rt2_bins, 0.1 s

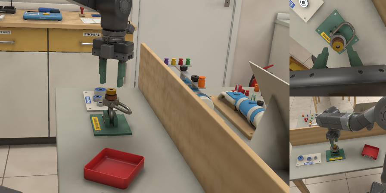R 500 -182 142, 0 1 -100, -4 -100 -1, 45. Camera -522 -662 493, 89 32 -33, 36 -93 7

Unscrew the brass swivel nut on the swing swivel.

0 128 128 122 128 128 128 150
